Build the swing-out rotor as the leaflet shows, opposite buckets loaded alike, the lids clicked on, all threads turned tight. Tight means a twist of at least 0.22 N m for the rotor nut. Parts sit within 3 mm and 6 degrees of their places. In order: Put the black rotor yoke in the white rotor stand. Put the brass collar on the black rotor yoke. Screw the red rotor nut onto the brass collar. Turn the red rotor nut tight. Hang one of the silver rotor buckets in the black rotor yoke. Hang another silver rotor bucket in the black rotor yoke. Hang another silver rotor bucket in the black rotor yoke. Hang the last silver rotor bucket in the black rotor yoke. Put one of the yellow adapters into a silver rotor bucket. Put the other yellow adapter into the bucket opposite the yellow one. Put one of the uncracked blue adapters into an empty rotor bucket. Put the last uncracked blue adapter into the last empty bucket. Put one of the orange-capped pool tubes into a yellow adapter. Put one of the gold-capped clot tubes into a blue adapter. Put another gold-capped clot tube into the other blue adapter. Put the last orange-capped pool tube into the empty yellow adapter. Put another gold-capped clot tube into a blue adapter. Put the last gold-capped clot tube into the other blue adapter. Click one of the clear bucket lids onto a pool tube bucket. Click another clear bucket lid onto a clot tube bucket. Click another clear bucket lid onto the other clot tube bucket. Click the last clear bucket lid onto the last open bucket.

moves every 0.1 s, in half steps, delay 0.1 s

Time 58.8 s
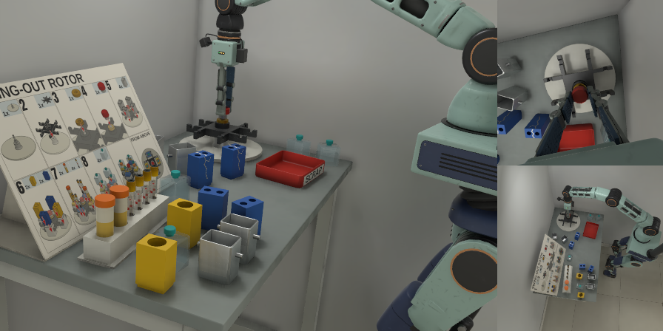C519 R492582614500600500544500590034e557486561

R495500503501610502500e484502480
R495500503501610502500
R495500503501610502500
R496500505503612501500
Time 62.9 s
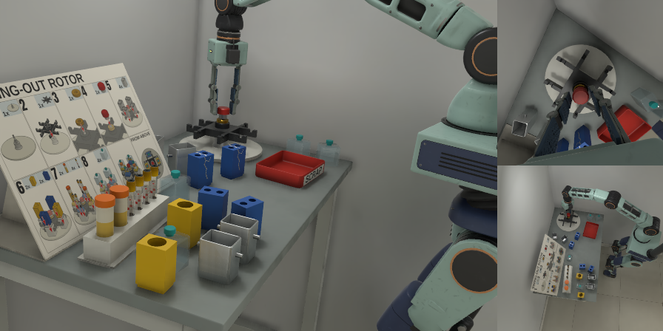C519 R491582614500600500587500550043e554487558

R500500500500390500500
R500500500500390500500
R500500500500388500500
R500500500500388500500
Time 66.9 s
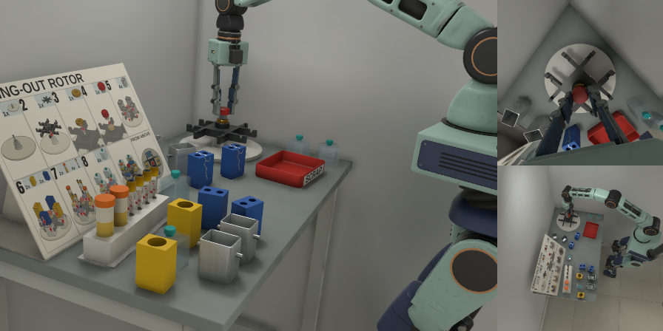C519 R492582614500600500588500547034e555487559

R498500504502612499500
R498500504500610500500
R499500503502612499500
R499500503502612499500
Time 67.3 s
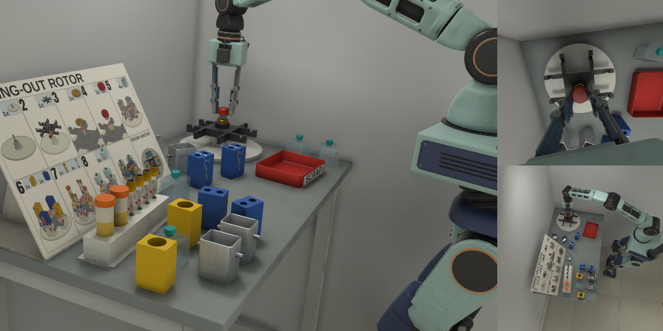C519 R491582614500600500593500464034e552488556

R499500503500612500500
R499500503500612500500
R499500503499610498500
R499500503499612498500
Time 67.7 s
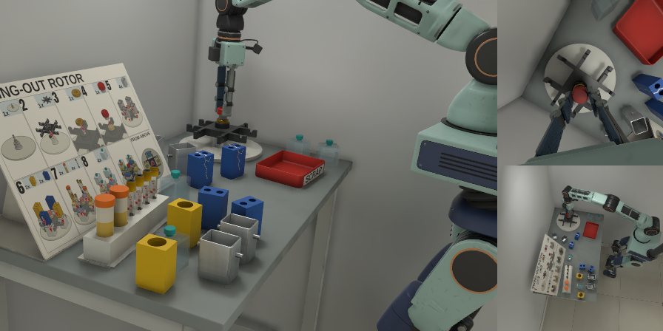C519 R491582614500600500534500406034e550489553

R501500502499614498500
R500500500499608498500
R500500500500580500500
R500500500500548500510
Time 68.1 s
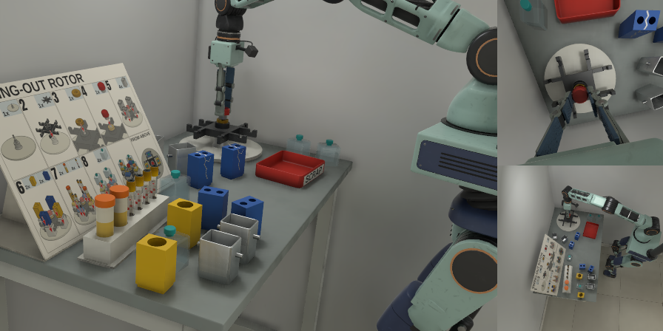C519 R491582614500600501456501410034e548491550

R500500500500522500509
hold
hold
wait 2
R500500500500452500500
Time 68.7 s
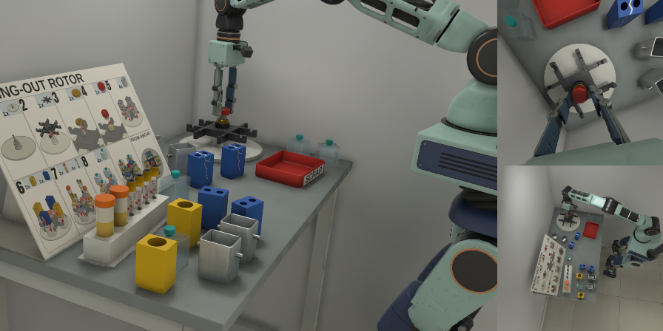C519 R491582614500600501443501418043e547491550

R500500500500404500500e502498508
R501500502500388500500
R500502500500388500500
R500500500500390500500
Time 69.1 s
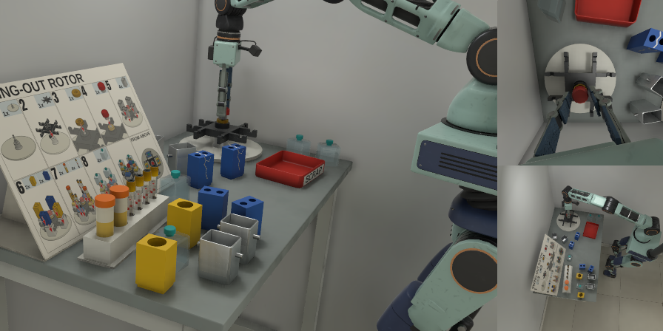C519 R491582614500600500496500400043e548490551

R500500500500390500500
R500498500500390500500
R501500502500388500500
R500500500500388500500
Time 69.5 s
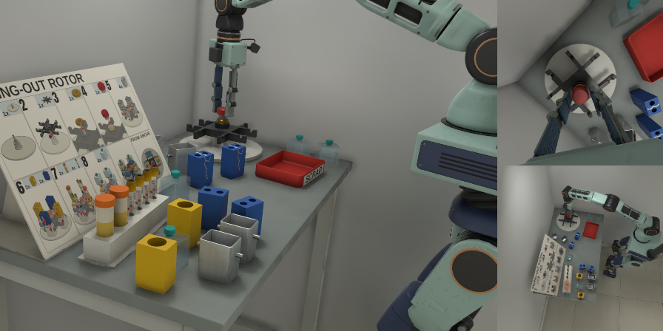C519 R491582614500600500572500431043e551489554

R500500500500388500500
R500500500500388500500
R500500500500388500500
R500500500500390500500
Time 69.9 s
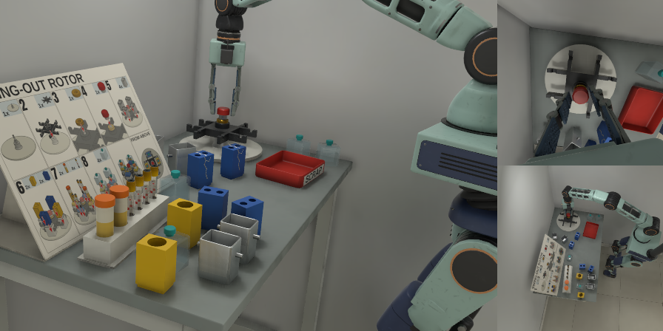C519 R491582615500600500600500510043e553487557

R502500499500390500500
R502500499500388500500
R500500500500388500500
R500500500500388500500
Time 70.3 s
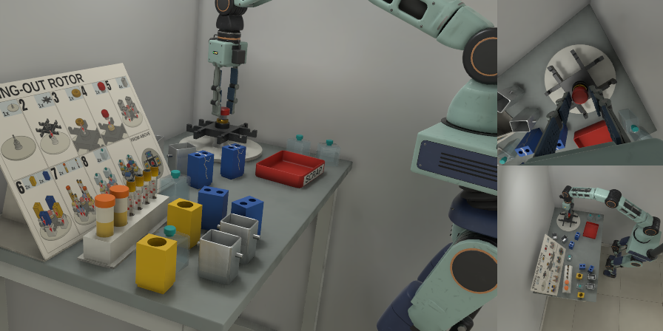C519 R491582614500600500558500581043e556486560

R500500500500388500500
R500500500500390500500
R500502500500388500500
R500502500500388500500
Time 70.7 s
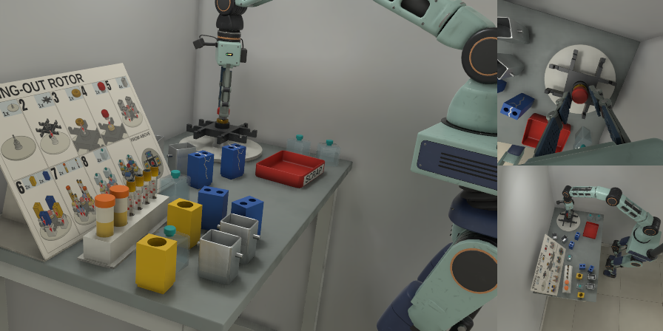C519 R491582614500600500477500597043e558486564

R500500500500388500500
R500500500500388500500
R500500500500388500500
R501500502500388500500
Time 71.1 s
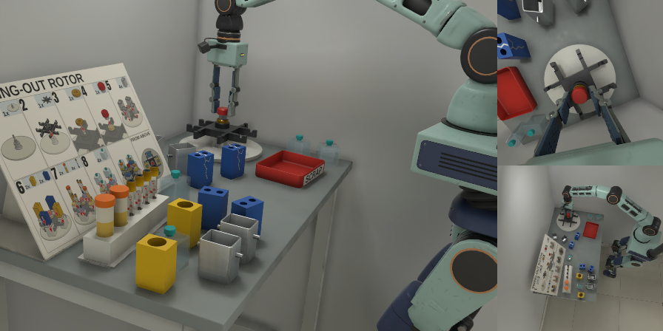C519 R491582614500600500412500547043e561487567

R500498500500390500500
R500500500500390500500
R500500500500394500500
R500500500500422500500
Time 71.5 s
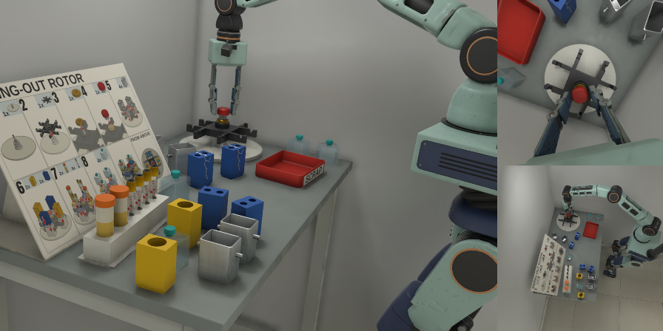C519 R491582614500600500407501464043e563488570

R500500500500452500481
R500500500500478500500
R500500500
hold
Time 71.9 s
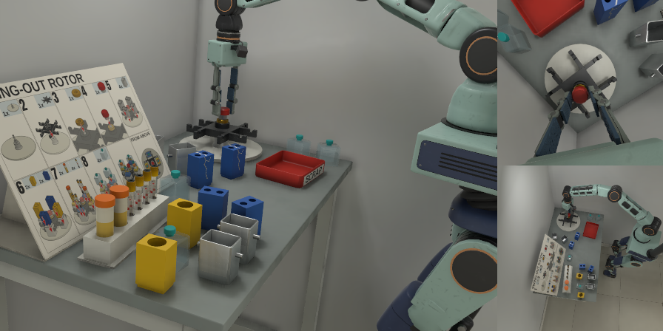C519 R491582614500600501429501429035e564489572

hold
hold
hold
hold
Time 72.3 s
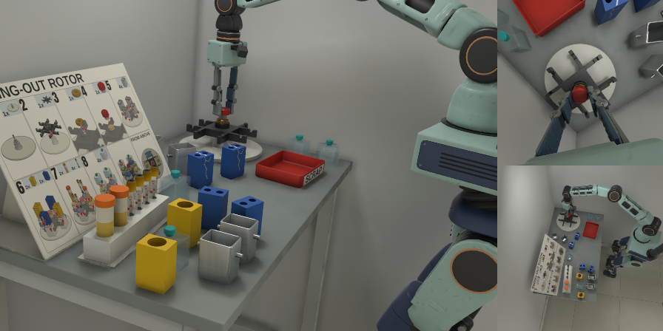C519 R491582614500600501429501429034e564489572

R500500500500548500500
R500500500500596500500
R500500500500612500500
R500500500500612500500
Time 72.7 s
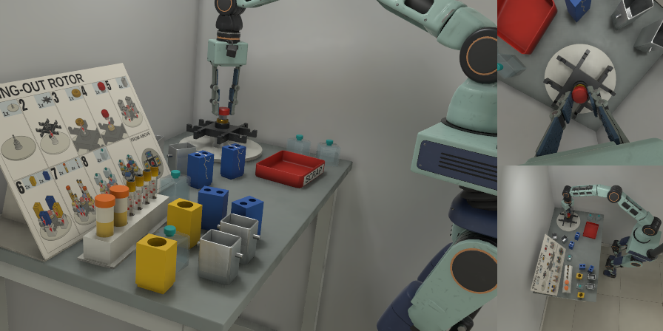C519 R491582615501600500405501469034e563489570

R500500500500610500500
R500500500500612500500
R500500500500612500500
R499500498500610500500
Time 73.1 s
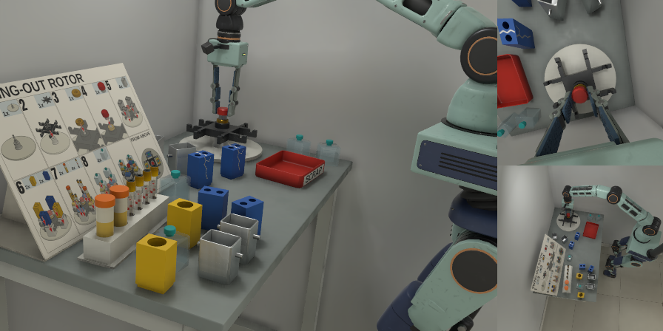C519 R491582615500600500414500551034e561488568

R497500499502610499500
R497500499502610499500
R498500501500612500500e485498479
R498500501500612500500
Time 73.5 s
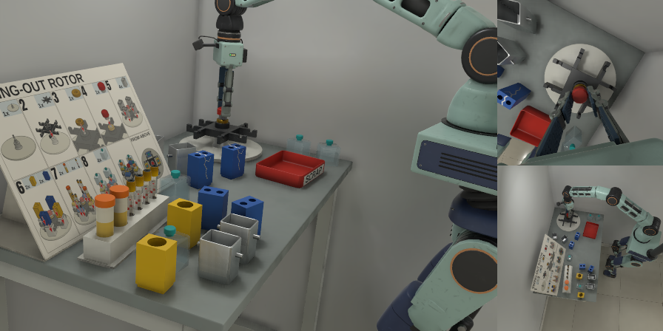C519 R492582614500600500481500598034e559487564

R498500501500612500500
R498500501500612500500
R498500501502612499500
R498500501502610499500
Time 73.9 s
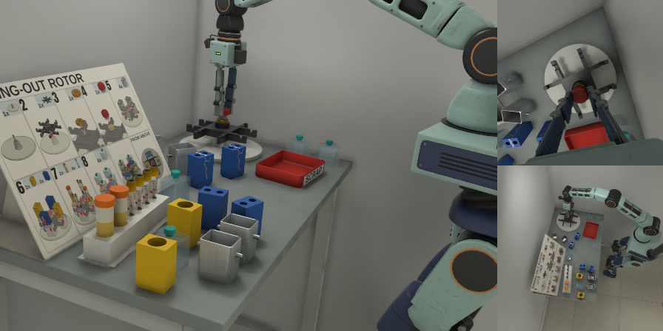C519 R492582614500600500562500579034e556487560

R498500501500612500500
R498500501500612500500
R498500501502610499500
R498500501500610500500
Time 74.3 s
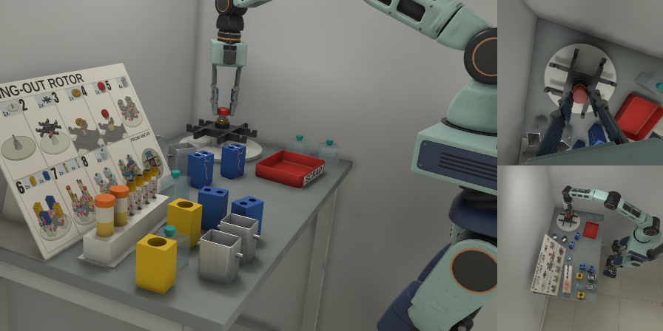C519 R491582614500600500600500505034e553487557

R499500503500612500500
R499500503500612500500
R499500503500612500500
R498500501499612498500
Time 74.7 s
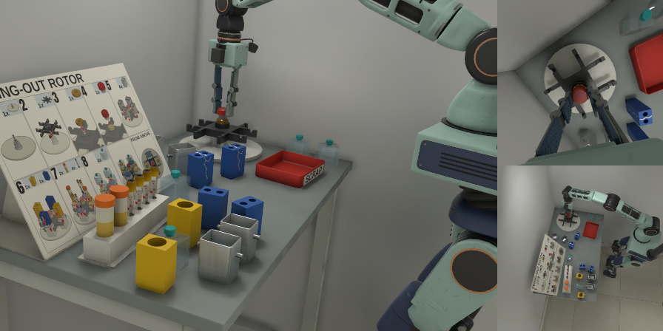C519 R491582614500600500570500428034e551488554

R498500501499610498500
R498500501499612498500
R498500501499614498500
R498500501500606500500
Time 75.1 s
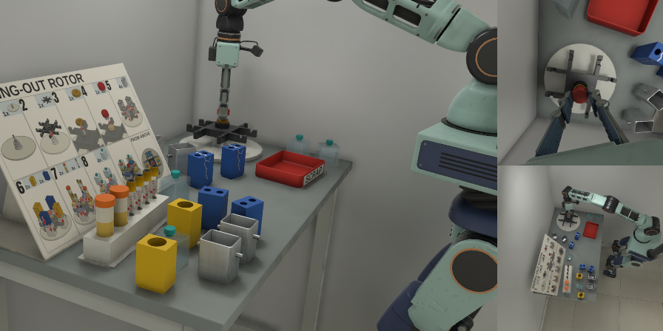C519 R491582614500600501492501400034e549490551

R500500500500578500500
R500500500500548500510
R500500500500522500509
hold
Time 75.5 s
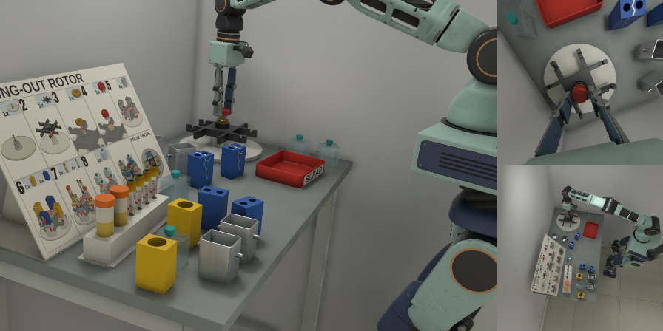C519 R491582614500600501444501417042e547491550

hold
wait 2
R500500500500454500500
R500500500500408500500
R500500500500392500500
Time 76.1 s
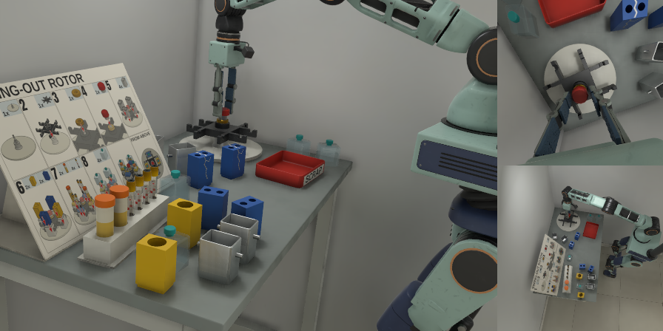C519 R491583614500600501455501410043e548491550

R500500500500390500500e507494508
R500500500500390500500
R500500500500390500500
R501500502500392500500
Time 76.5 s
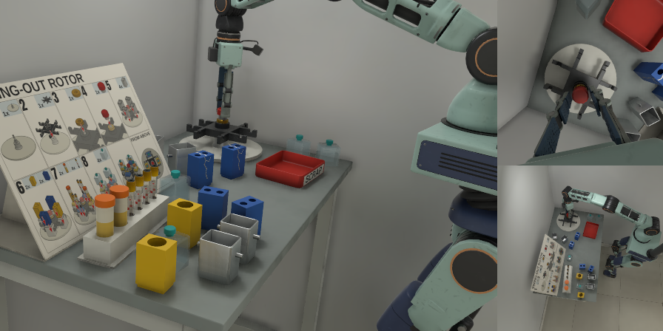C519 R491583614500600501537501407043e549489552

R500500500500390500500
R500500500500390500500
R500500500499392498500
R500500500499390498500
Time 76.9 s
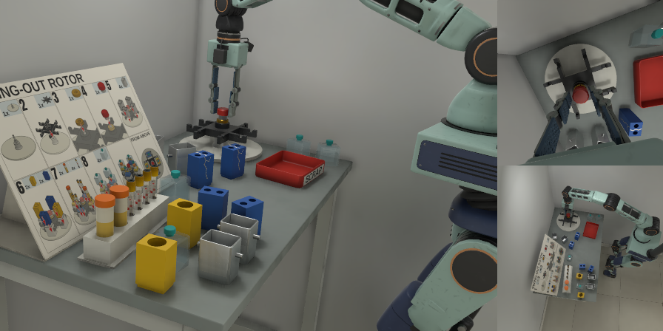C519 R491583614500600501593500464043e552488555

R500500500500396500500
R500500500500420500500
R500500500500452500481
R500500500500478500500
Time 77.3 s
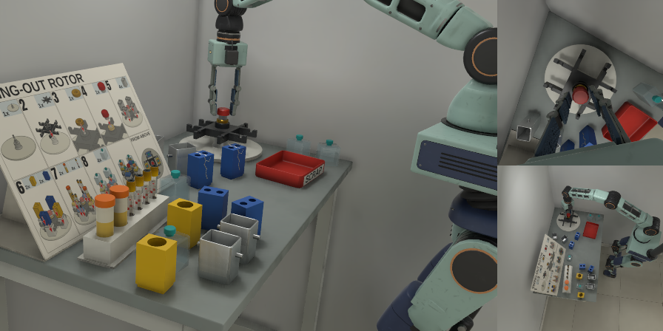C519 R491582615500600501593500537043e554487558

hold
hold
hold
hold
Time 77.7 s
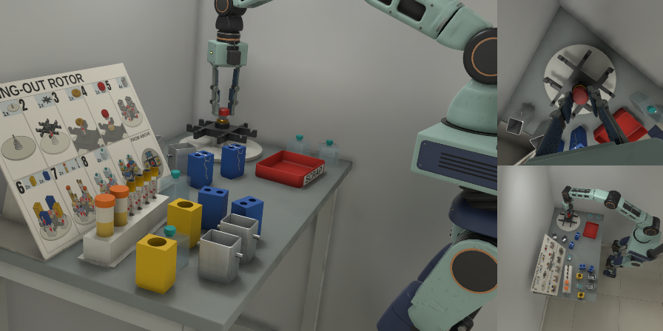C519 R491583615500600501589499546034e554487558

hold
hold
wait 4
R499498498500540500500
R499498498500580500500
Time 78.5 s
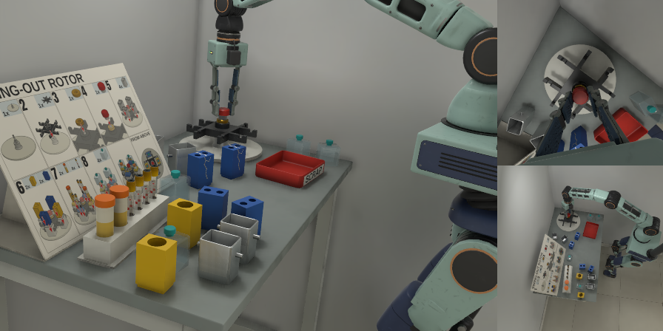C519 R491583615500600501591499542034e554487558

R497498499500592500500
R497498499500594500500
R497498499500594500500
R497498499501596502500
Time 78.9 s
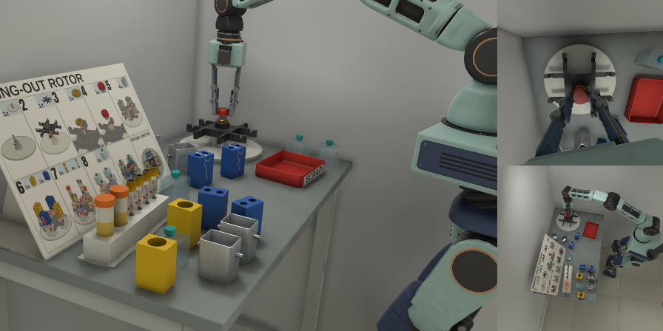C519 R491583615501600500596500473034e552488556

R497498499501596502500
R497498499500592500500
R497498499500594500500
R496498500501592502500
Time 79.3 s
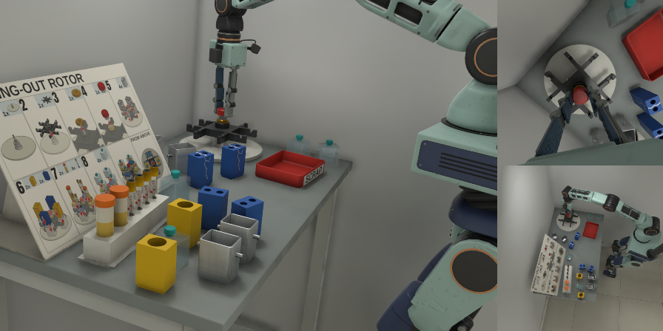C519 R492583614500600500555500416034e551489554

R496498500501570502500
R496498500500550500500
R496498500500540500500
R496498500501538502500
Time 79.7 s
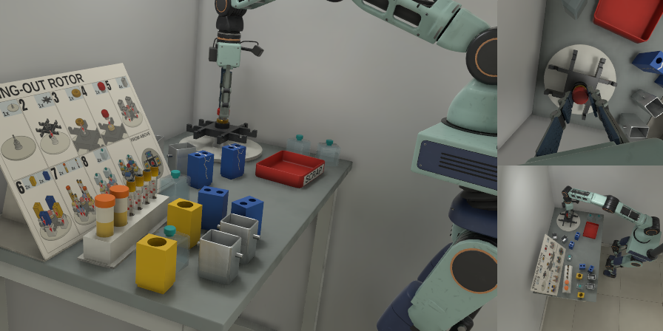C519 R492583614501600500508500400034e549490552

R496498500501538502500
R496498500501538502500e491506492
R496498500501524502500
hold
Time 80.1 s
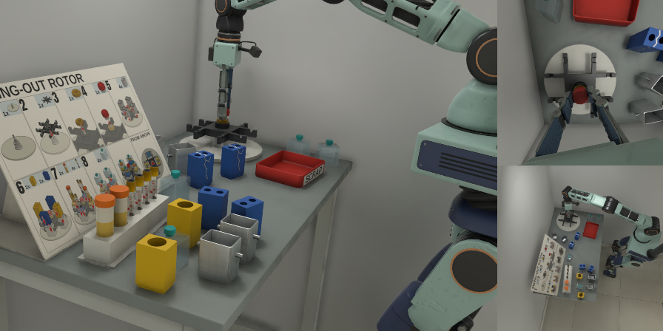C519 R492583614500600500481500402034e548491551

hold
R500500500500500500500
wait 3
R500500500500500500510
hold
hold
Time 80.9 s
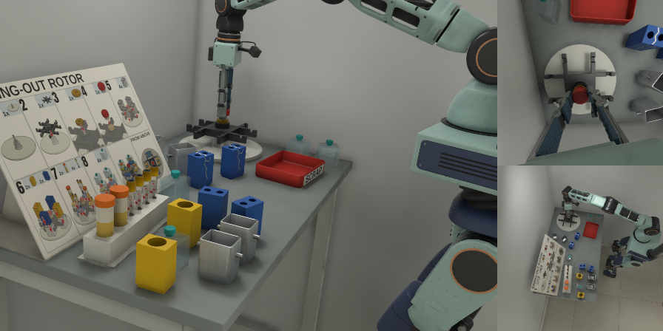C519 R492583614500600500480500402037e548491550

hold
R500500500
R498480501
R497458499500500500516
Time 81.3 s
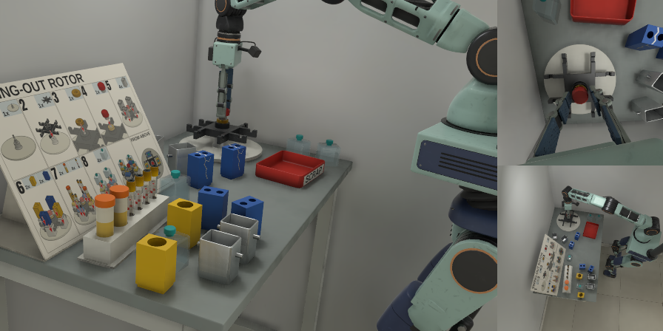C519 R492582614500600500480500402044e548491550

R506450478501486502500
R518460448501466502500
R530476413500444500500
R540494389501428497500
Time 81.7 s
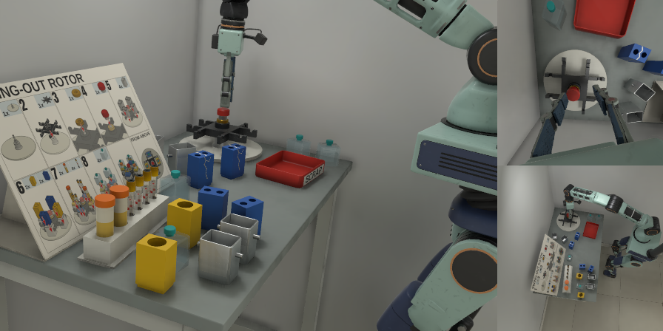C519 R494573607499600500498500400060e550481545

R544500380501422497500
R544500377499422498500
R545502379499420498500
R545502379499420498500
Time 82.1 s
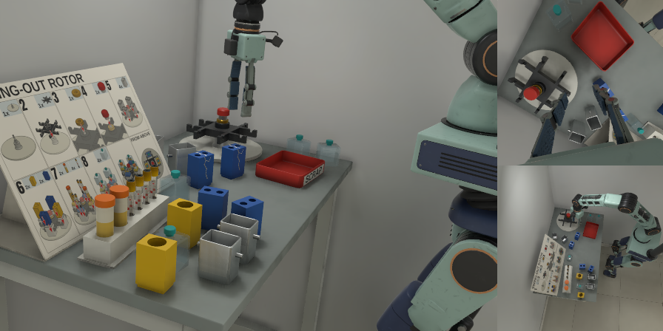C519 R503573580499600501555501417060e558461529

R545500379498422497500
R544500377498420497500
R544500380499422498500
R544500377499422498500
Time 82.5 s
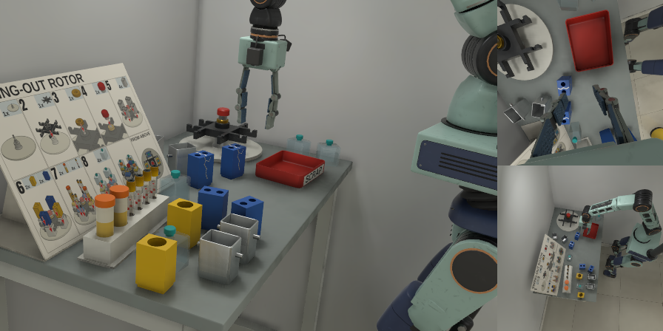C519 R513573553500600501593501464060e571448519

R544500377499420498500
R542500381499422498500
R544500380499422498500
R543500378499422498500
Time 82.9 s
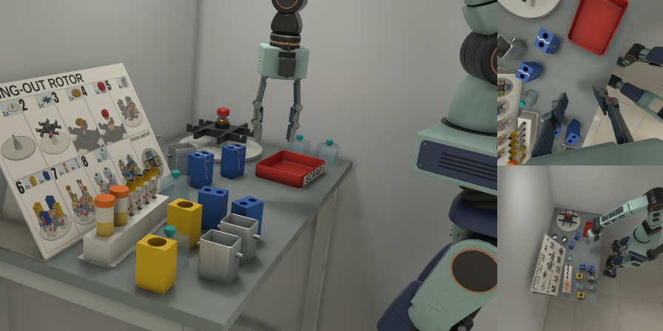C519 R523573526499600501597500524060e582441512

R541500384499424498500
R539500392499430498500
R530500416499446498500
R520500447497466499500
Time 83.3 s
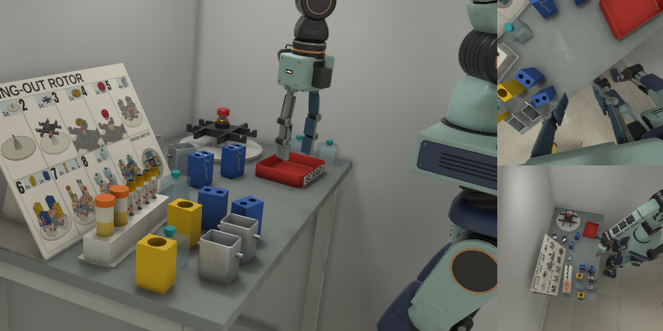C519 R532573501499600501570499572060e590438507

R510502473497482499500
R504500491
R501500497499500498500
hold
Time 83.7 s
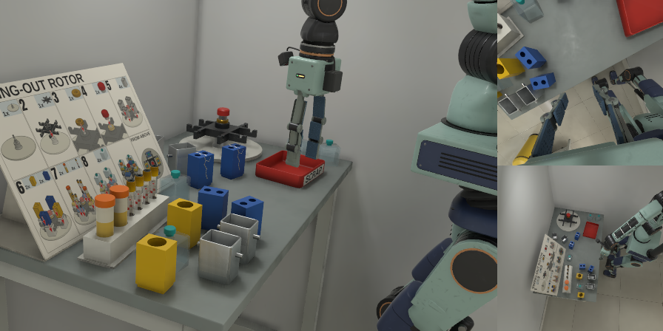C519 R534573496499600501560500580060e591437506

hold
B505501508
B514503524
B525506541
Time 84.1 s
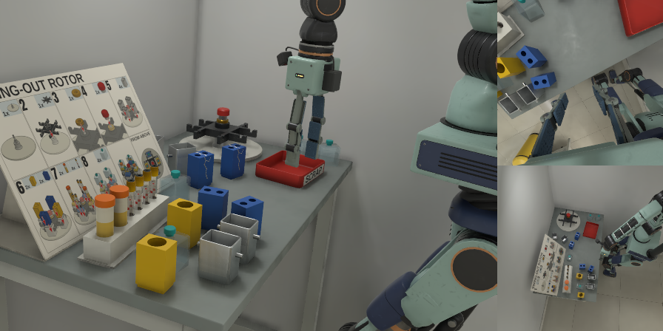C519 R533573495500600500559500581060e590437506

B533508554
B536509559
B534509556
R500500500 B528507546
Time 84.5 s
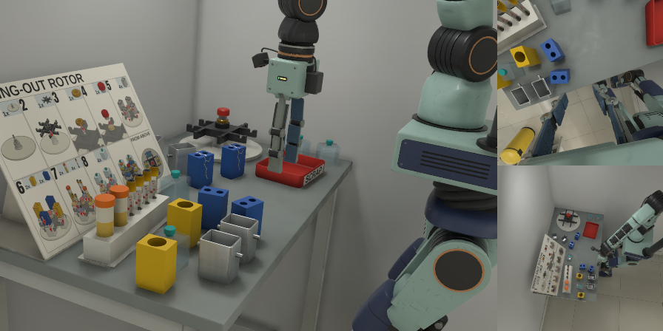C519 R522573485500600500545500589060e579437505

B518504530
B507501512
hold
hold
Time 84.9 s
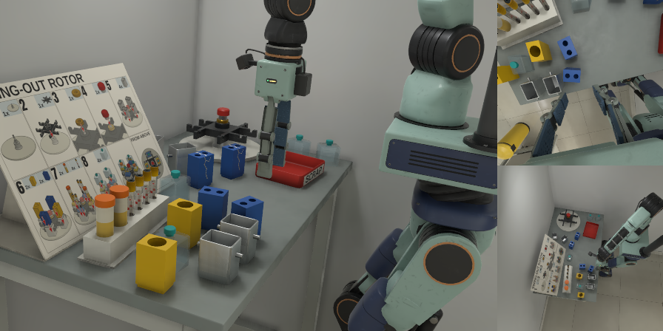C519 R518573479500600501538499592060e571437503

hold
hold
R499500496
R489504482
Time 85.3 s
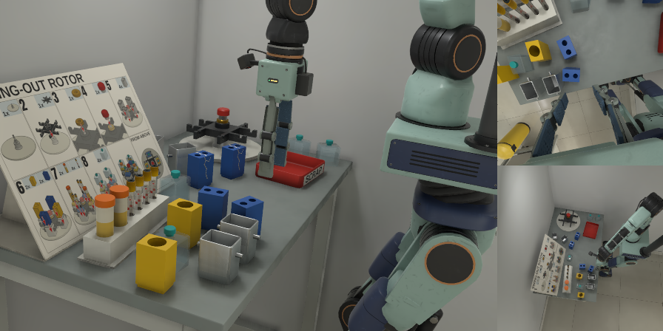C519 R518573479500600500539500592060e571437503

R477510463
R462518436
R450522416
R443524406
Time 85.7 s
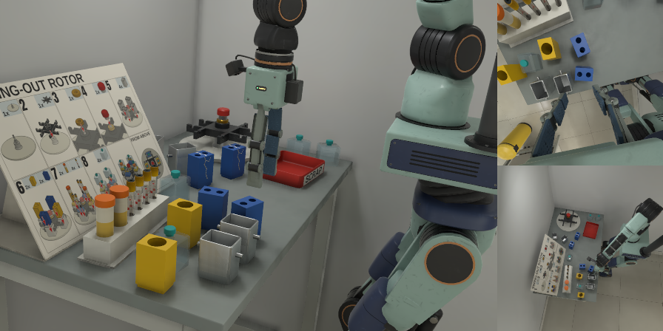C519 R512576469500600501539499592060e566440498

R443526406
R449530412
R457534427
R472534452
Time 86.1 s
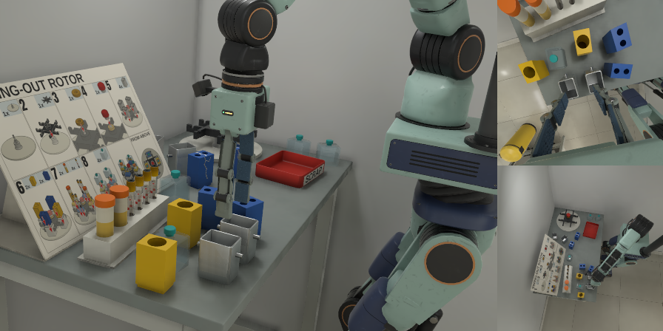C519 R500582449501600501539499592060e554451486

R485530477
R496516493
hold
hold
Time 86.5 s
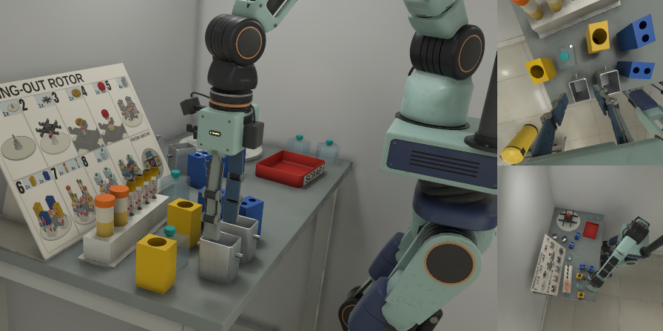C519 R497587444500600501539499592060e549457481

hold
hold
hold
R498518501
R498536501
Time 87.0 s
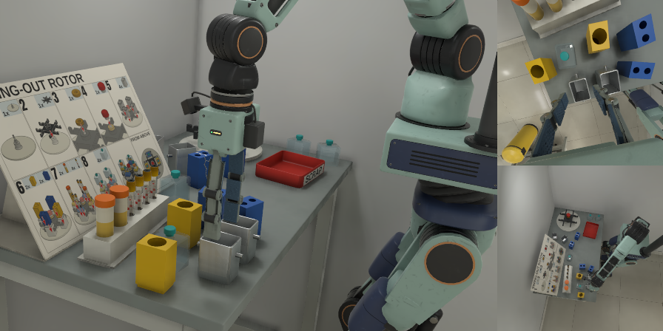C519 R497587444500600500539500592060e549457481

R498538501
R500526500500502500473
R500512500
R500504500
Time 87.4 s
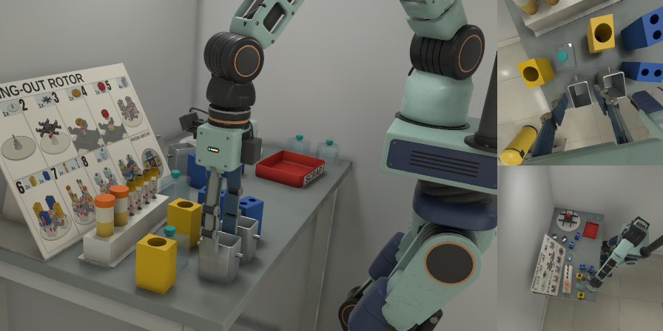C519 R497594444500600500539500592060e547461479

hold
hold
hold
R500496500
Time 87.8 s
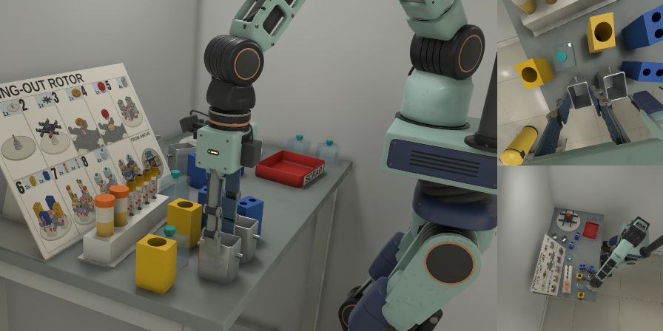C519 R497595444500600500539500592043e546461479

R501474502
R501446504
R500414516
R499394535
